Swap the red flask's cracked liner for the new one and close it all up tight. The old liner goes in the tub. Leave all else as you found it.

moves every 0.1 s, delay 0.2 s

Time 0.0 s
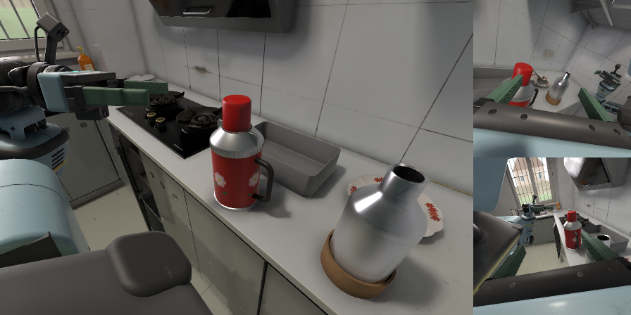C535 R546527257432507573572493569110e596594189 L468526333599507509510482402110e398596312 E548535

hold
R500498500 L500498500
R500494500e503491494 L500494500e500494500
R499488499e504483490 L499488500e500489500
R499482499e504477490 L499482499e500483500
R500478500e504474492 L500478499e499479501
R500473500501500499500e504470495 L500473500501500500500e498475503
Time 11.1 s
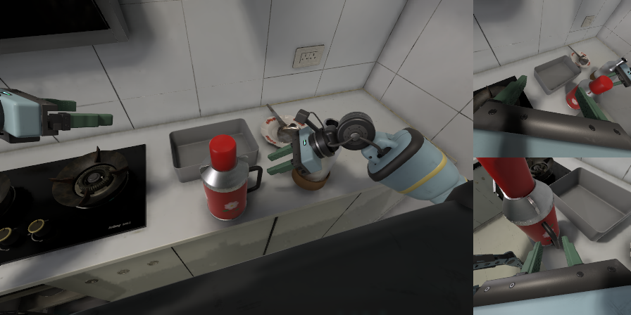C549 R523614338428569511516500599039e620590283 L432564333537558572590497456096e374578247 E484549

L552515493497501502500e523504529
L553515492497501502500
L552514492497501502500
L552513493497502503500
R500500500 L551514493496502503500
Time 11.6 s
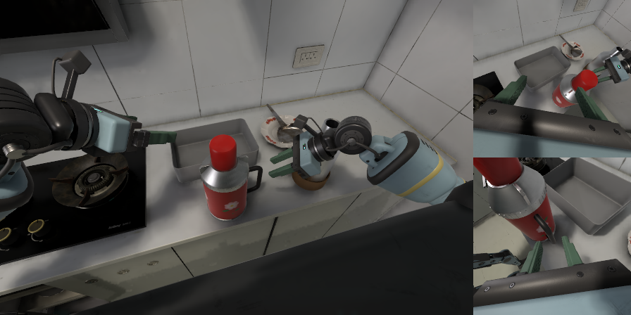C549 R523616339430571513518500598039e620590283 L461572330536565567589499454096e388580264 E484549

L550513493496501502500
L539510494498501502500
L526507496499501501500
L513504498
L503501499499500500500
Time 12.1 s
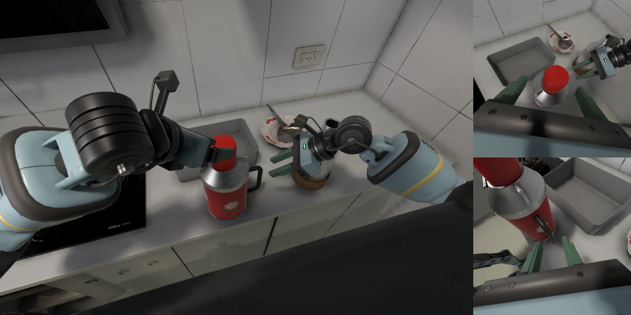C549 R523615339430571513518500598039e619590283 L487579327534570563588500452096e405581275 E484549

L500500500
hold
hold
hold
R496505500 L501505504
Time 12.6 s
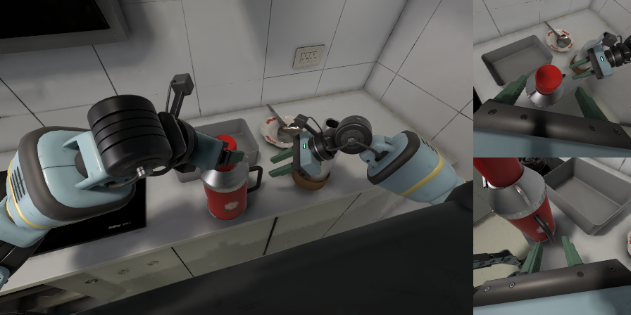C549 R523615339430571513518500598039e619590283 L489579327534571562588500452096e406581276 E484549

R491511501 L502510508
R486516502 L504516513
R483520502500499500500 L506520516
R481522501 L507522517
R482521500 L506521516
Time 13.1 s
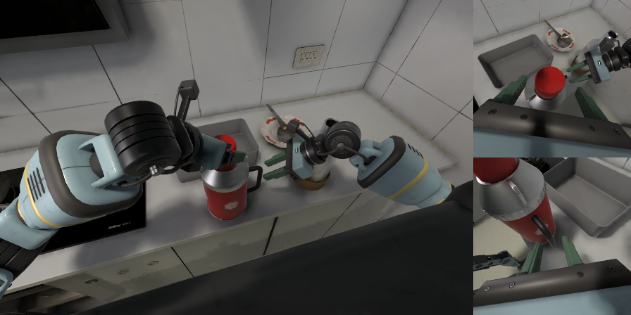C549 R518622340430571512517500599039e614595284 L490586332534571562588500452096e408584275 E484549

R486517500 L504516513
R490512500 L503512509
R495506501 L502506504
hold
hold
